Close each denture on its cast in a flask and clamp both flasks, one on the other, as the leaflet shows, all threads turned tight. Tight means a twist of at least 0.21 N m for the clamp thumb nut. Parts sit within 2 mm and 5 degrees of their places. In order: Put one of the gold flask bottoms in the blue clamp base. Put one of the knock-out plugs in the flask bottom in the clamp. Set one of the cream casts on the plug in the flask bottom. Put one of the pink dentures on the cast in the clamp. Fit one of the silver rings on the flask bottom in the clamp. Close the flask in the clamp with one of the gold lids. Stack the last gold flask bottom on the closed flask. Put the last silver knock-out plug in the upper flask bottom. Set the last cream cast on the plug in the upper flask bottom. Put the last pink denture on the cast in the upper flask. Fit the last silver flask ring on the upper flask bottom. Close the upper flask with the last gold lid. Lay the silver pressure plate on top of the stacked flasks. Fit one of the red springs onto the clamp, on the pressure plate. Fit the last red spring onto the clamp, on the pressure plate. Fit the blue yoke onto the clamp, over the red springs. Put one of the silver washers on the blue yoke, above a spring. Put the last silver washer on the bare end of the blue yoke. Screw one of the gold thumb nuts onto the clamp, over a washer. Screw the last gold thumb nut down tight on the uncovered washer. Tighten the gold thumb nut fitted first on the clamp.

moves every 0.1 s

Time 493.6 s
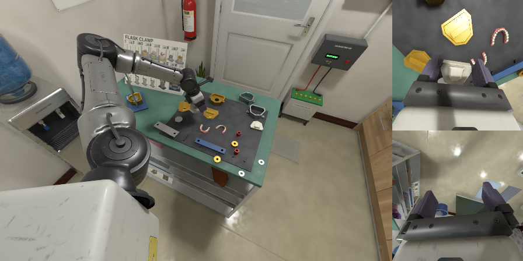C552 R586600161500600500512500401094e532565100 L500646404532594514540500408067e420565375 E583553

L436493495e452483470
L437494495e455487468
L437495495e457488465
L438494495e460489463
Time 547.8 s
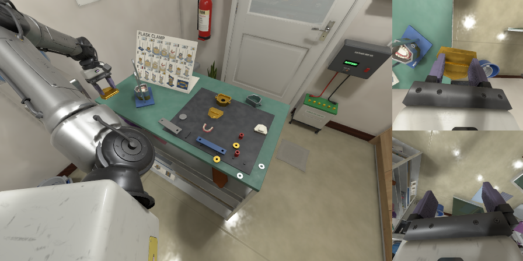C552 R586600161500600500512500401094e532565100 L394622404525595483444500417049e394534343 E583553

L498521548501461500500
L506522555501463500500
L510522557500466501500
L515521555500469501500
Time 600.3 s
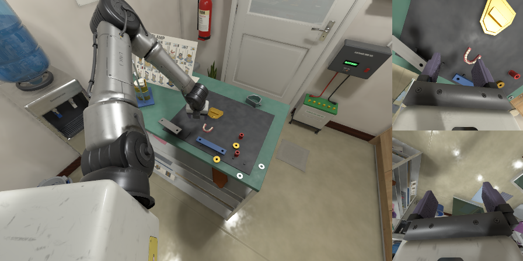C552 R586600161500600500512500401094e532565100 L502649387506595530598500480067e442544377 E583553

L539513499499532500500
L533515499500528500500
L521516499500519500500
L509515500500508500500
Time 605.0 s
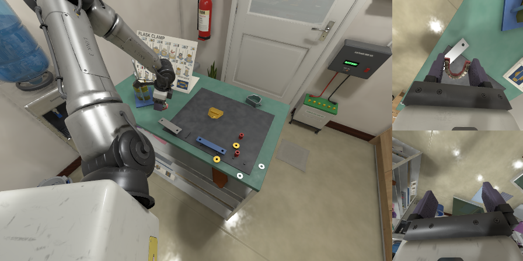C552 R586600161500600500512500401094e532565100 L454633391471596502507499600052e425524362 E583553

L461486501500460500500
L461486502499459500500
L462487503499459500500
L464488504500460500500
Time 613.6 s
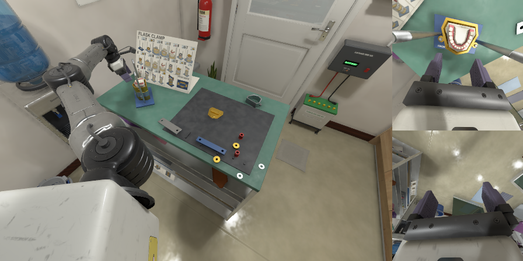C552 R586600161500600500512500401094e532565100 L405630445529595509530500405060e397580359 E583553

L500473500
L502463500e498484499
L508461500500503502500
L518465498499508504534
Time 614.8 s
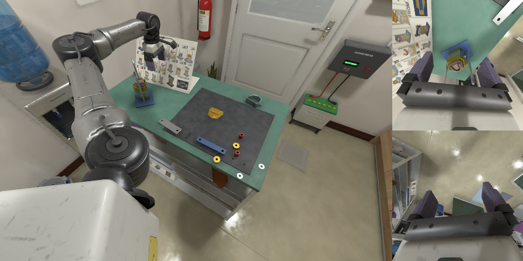C552 R586600161500600500512500401094e532565100 L452612442498600501460500408094e412564370 E583553

L559512498506526510500
L559513498507526510500
L559514498508526508500
L560515499508526507500
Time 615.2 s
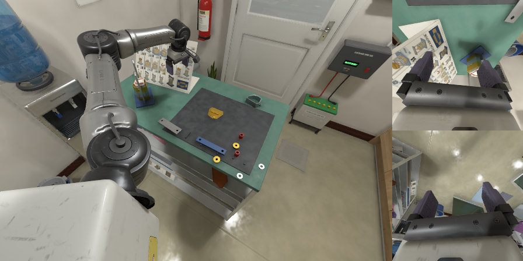C552 R586600161500600500512500401094e532565100 L477617441487598515428500431094e426564377 E583553

L560515499509526507500e534512513
L561516499510525506500
L561516499511525505500
L560517499511526504500
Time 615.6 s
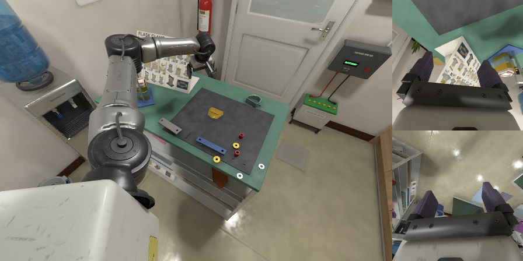C552 R586600161500600500512500401094e532565100 L504624440487593534407500463094e441569382 E583553

L561517499511526503500
L561517499511525501500
L562517499512525500500
L562517499512526499500
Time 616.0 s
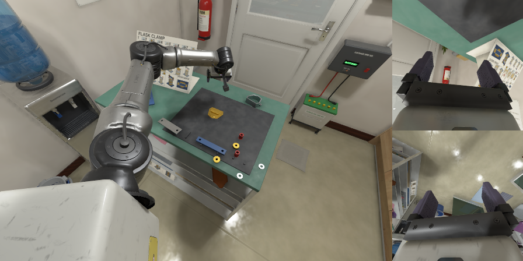C552 R586600161500600500512500401094e532565100 L527631440498587549400500496094e457575384 E583553

L562518498512526498500
L562518498512525497500
L561517498511525496500
L560516498510524495500e535515494
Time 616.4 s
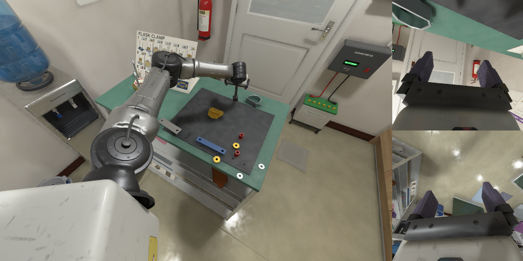C552 R586600161500600500512500401094e532565100 L554639438522577560406500534094e472583383 E583553

L556517497509523495500e534514492
L553516497509521494500
L546519498507519494500
L537519498506516495500
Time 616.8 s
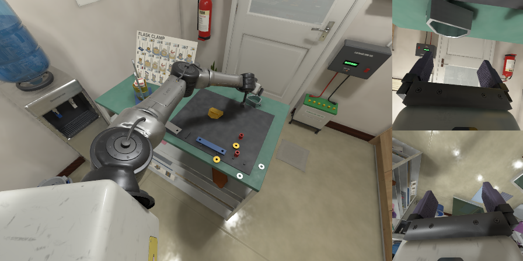C552 R586600161500600500512500401094e532565100 L579646437547567558423500563094e487591378 E583553

L522517500504509497500
L508515501501504498500
L501509502
hold
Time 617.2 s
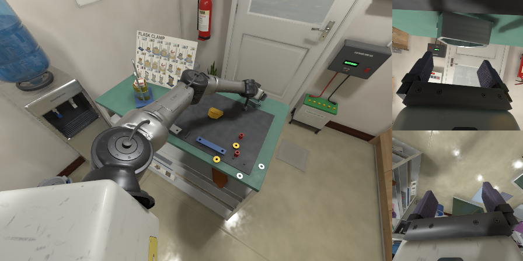C552 R586600161500600500512500401094e532565100 L587654436557562554432500573094e494595375 E583553

hold
hold
hold
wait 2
L497506498500502500500
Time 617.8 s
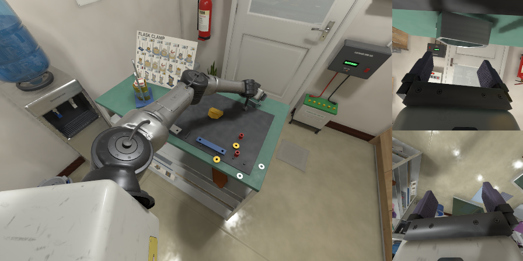C552 R586600161500600500512500401094e532565100 L587654436557562554431500573094e493595375 E583553

L495512496500503500500
L496518497500503500500
L499520499
L500520499
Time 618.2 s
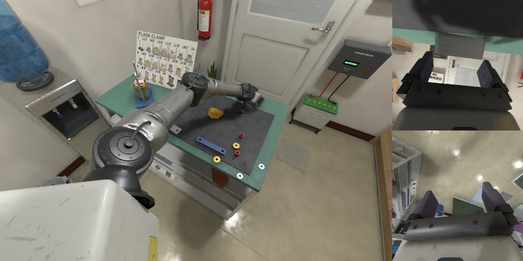C552 R586600161500600500512500401094e532565100 L585659435559562552434500575094e494598374 E583553

L500516499
L499509500
hold
hold
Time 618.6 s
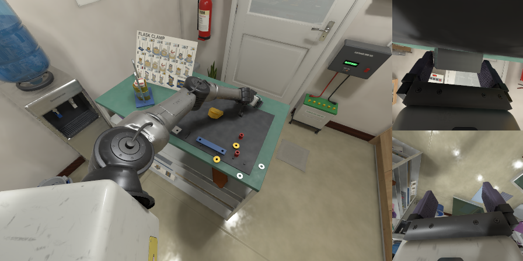C552 R586600161500600500512500401094e532565100 L585665435559562551434500575094e495601373 E583553

L501500500500500500460
L500500500500500500460
L500500500500500500460
hold
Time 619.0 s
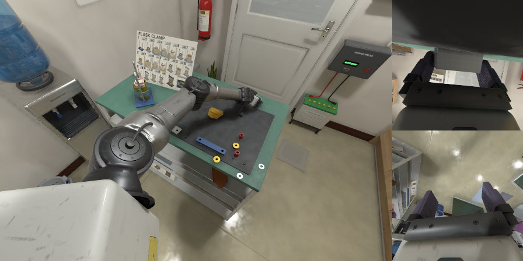C552 R586600161500600500512500401094e532565100 L585665435559562551434500575089e495601373 E583553

L500500500500500500490
L500500500500500500490
L500500500500500500490
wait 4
L500493500
L500486500500499500500
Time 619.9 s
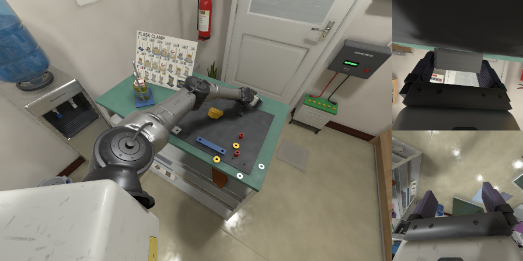C552 R586600161500600500512500401094e532565100 L585664435559562551434500575089e495601373 E583553

L497474497500494500500
L493467491500488501500e482481512
L488470483500479500500e484483510
L483479477500470500500
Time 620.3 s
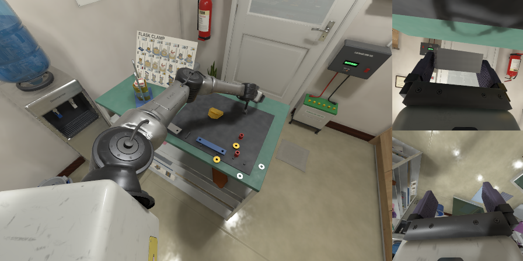C552 R586600161500600500512500401094e532565100 L582652431548563561422500562089e488594377 E583553

L480487472501465500500
L478493471501463500500
L478498470500463500500
L478501469500463500500
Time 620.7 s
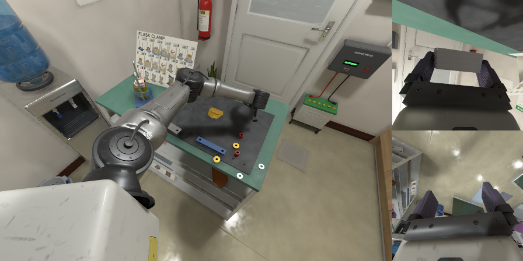C552 R586600161500600500512500401094e532565100 L573648419511562578401500514089e490595376 E583553

L479504469500464500500
L481507470500467500500
L483512474500471501500
L485516478500476501500e518507490
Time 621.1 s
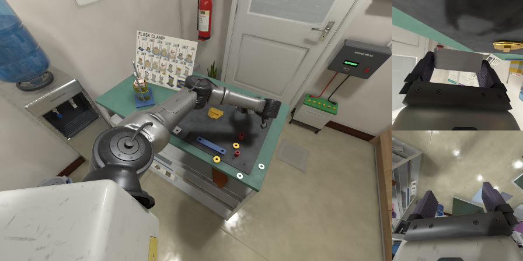C552 R586600161500600500512500401094e532565100 L565651407474562574406501466089e498600372 E583553

L491518486500485500500e514502493
L497515495
L500509500
L500503500
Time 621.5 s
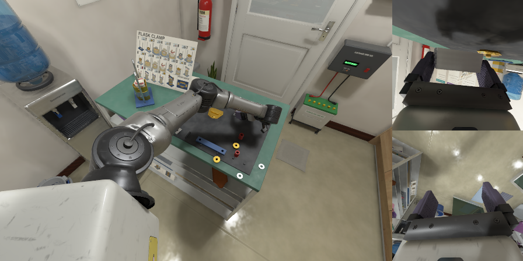C552 R586600161500600500512500401094e532565100 L562657403464562570411501454089e502601370 E583553

hold
hold
hold
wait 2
L500504500501499501500
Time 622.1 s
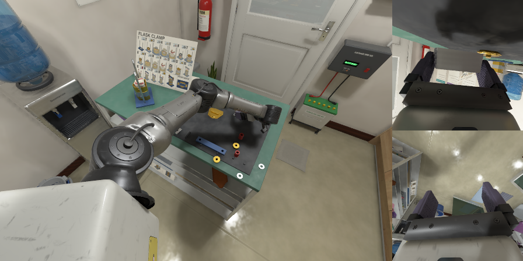C552 R586600161500600500512500401094e532565100 L562657403464562570411501454089e502601370 E583553

L500509500501499502500
L501513499502500503500
L501514499503500503500
L500512500
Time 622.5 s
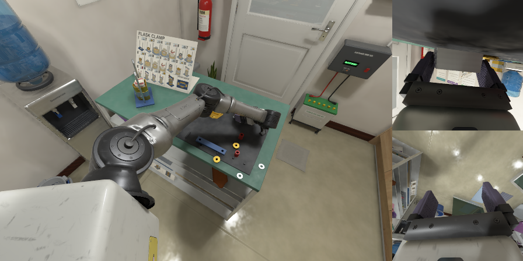C552 R586600161500600500512500401094e532565100 L562663403461558571412499453089e505604367 E583553

L500507500
hold
L500501500
hold
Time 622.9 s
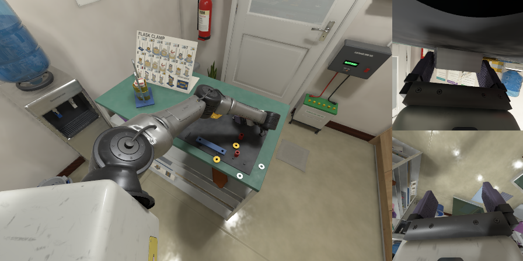C552 R586600161500600500512500401094e532565100 L562664403461558571412498453089e505605366 E583553

hold
L500501501500500500510
hold
hold
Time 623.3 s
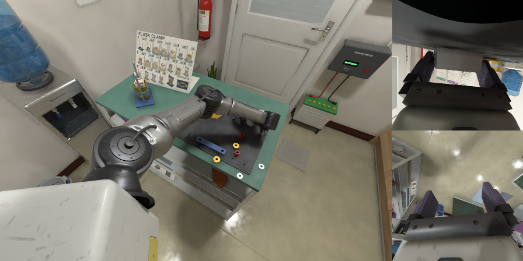C552 R586600161500600500512500401094e532565100 L562664403460558571412498453094e506605366 E583553

hold
hold
hold
L500492500
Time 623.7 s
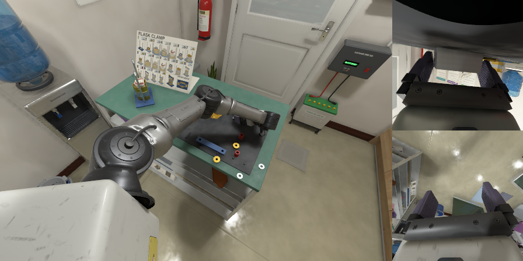C552 R586600161500600500512500401094e532565100 L562664403461558571412498453094e506605366 E583553

L500483500499500499500
L500469502495500497500
L499461504490500495493
L496468508480500489500
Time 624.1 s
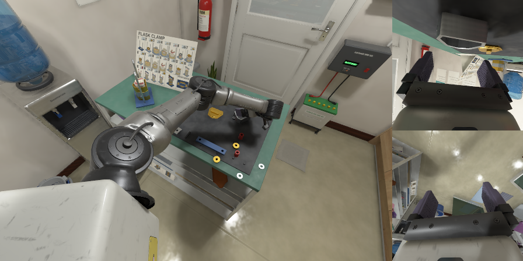C552 R586600161500600500512500401094e532565100 L562651404465568565412499453094e501599371 E583553

L494481510471500484500
L493494511466500482500
L494503510465500481500
L496509508468500481500
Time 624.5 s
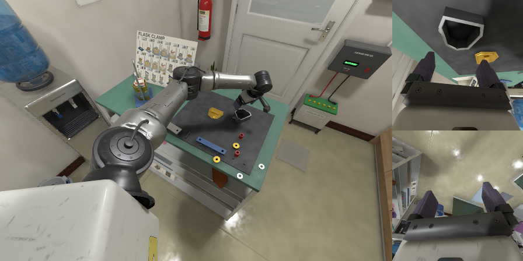C552 R586600161500600500512500401094e532565100 L559649408487597523411499454087e488593377 E583553

L497513507472500484500
L498516505482500490500
L499516502492500495500
L500511500
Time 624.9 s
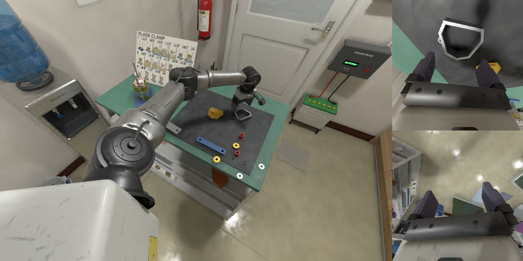C552 R586600161500600500512500401094e532565100 L559655410500600500411500454087e485594378 E583553

hold
hold
hold
hold
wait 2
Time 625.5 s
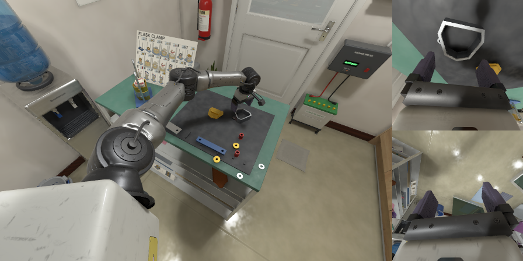C552 R586600161500600500512500401094e532565100 L559655410500600500411500454087e485594378 E583553

L499505500500499500500
L499512500
L499519500
L500523500
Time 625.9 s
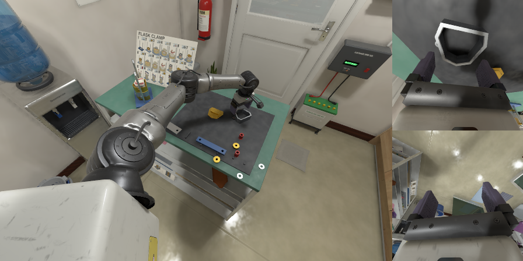C552 R586600161500600500512500401094e532565100 L558661410500600500412500453087e486596377 E583553

L500520500
L500514500
L500507500
hold
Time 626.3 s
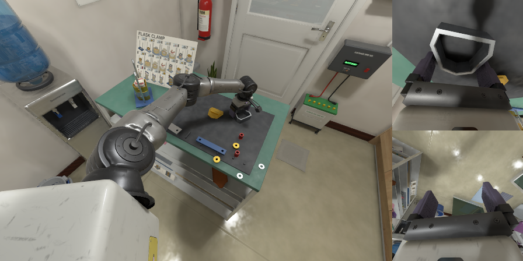C552 R586600161500600500512500401094e532565100 L559667410500600500412500453087e487599376 E583553

L499500500
L499500500500500500460
L500500500500500500460
L501500500500500500460
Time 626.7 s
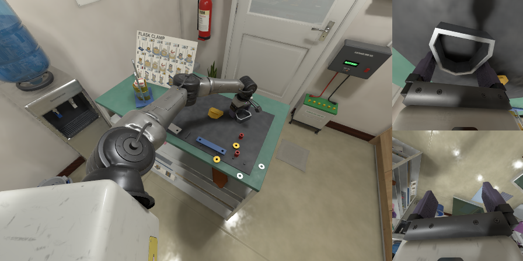C552 R586600161500600500512500401094e532565100 L558667410500600500412500453087e487599376 E583553

hold
L500500500500500500460
L499500500500500500460
L499500500500500500490
L500500500500500500490
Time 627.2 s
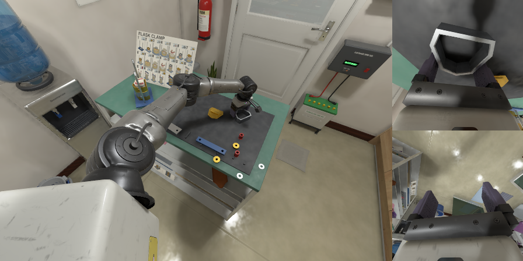C552 R586600161500600500512500401094e532565100 L558667410500600500412500453075e487599376 E583553

L500500500500500500490
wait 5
L500495500
L500489500
L500478501
